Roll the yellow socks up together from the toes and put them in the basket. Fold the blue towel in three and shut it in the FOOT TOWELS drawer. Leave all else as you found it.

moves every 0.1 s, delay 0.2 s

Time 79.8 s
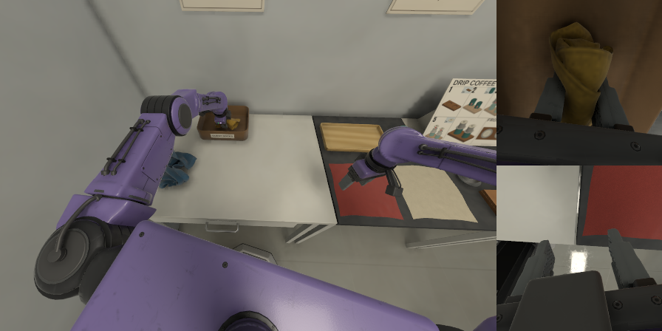C558 R590632310500600500598500522064e619539242 L469663417504593538511462592031e452569326 E517558

hold
hold
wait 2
L500499500500500500521
L500498500500500500537
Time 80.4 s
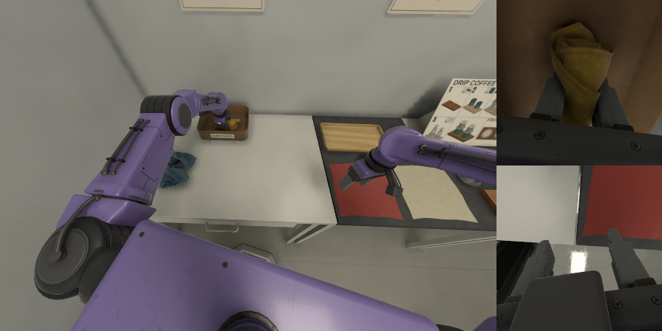C558 R590632310500600500598500522064e619539242 L469663417504593537511462592031e452569326 E517558

L500493499
L500487498
L500473495
L499461493
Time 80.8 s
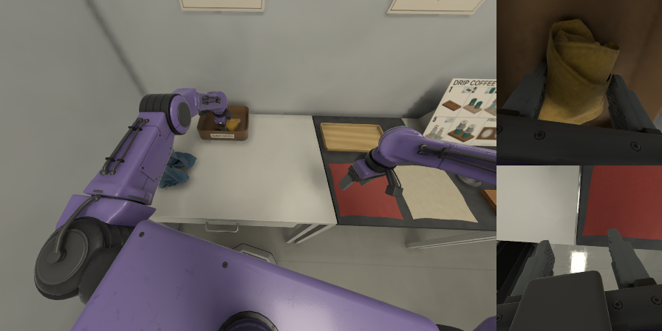C558 R590632310500600500598500522064e619539242 L469662417504593537511462592068e452568326 E517558

L498453490
L493454488499500500500
L480464484495499500500
L466477480490498501500
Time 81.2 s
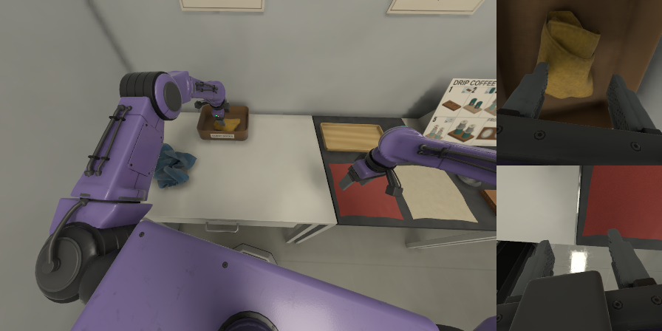C558 R590632310500600500598500522064e619539242 L468648414504593538511462592068e450555324 E517558

L451490476485497501500
L442497474483496501500
L437501472482496501500
L436502471482496501500
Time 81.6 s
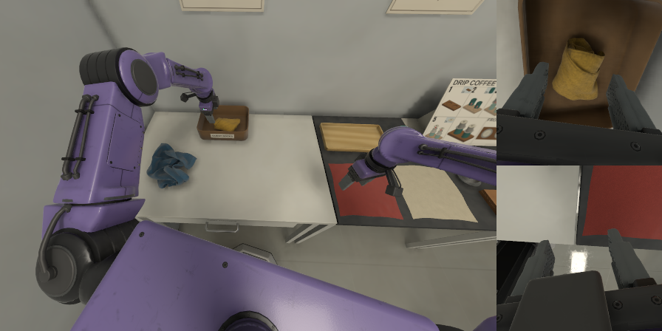C558 R590632310500600500598500522064e619539242 L452640405502597523508477597068e439544321 E517558

L436505471484496501500
L437507472487496501500
L437511473492496501500
L438513475496496501500
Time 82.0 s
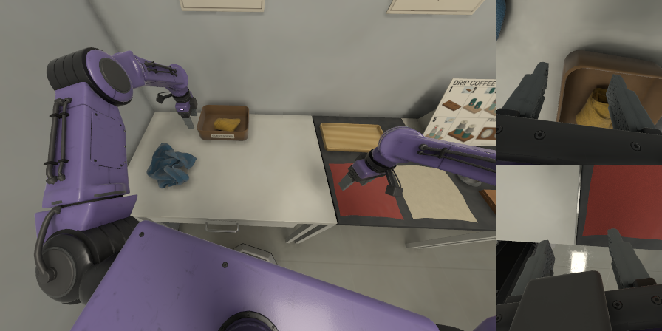C558 R590632310500600500598500522064e619539242 L431641396501600505503495600068e430544320 E517558

L439515476499497500500
L440516476500497500503e471503490
L440516476500496500500
L443516478500496501500
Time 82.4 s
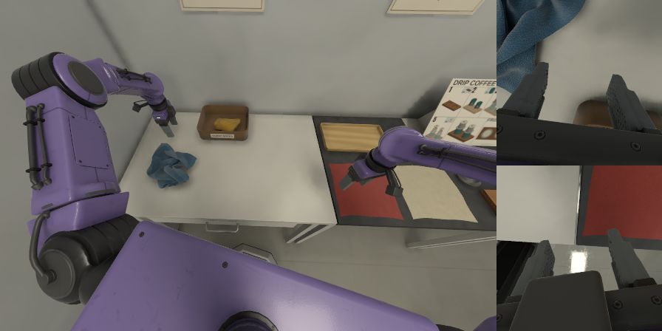C558 R590632310500600500598500522064e619539242 L405646386501600500498500600069e415545316 E517558

L462510485
L483504493
L497500499
hold
